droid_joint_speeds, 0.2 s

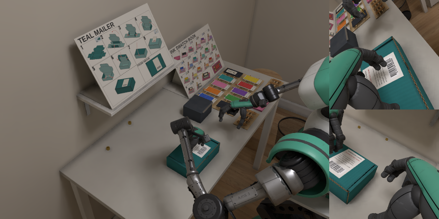R joints 59 66 -70 137 37 -48 69, 422 -67 140, 9 38 -92, 94 27 20, 70, tips 15 4 125, 23 89 125, 6 89 125, -10 41 66, -21 39 59. L joints 51 50 -42 105 90 -81 -44, 455 155 124, -1 5 -100, -9 99 6, 74, tips 15 -5 124, 24 -93 125, 7 -95 126, -10 -40 66, -22 -40 59. Torso joints 258. Base. Camera -48 922 1112, 50 -57 -64, -76 -65 -1

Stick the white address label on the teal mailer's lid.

[0.01, 0.02, 0.01, -0.01, 0.03, 0.02, -0.02, 0.27, 0.000, 0.000, 0.000, 0.000, 0.000, 0.000, 0.000, 0.000, 0.000, 0.000, 0.000, 0.000, 0.000, 0.000, 0.000, -0.25, 0.55, 0.28, -0.09, 0.53, 0.32, -0.06, 0.26, 0.000, 0.000, 0.000, 0.000, 0.005, -0.001, 0.000, 0.006, -0.001, 0.000, 0.000, 0.000, 0.000, 0.000, 0.000, -0.004, -0.002, 0.000, 0.00]
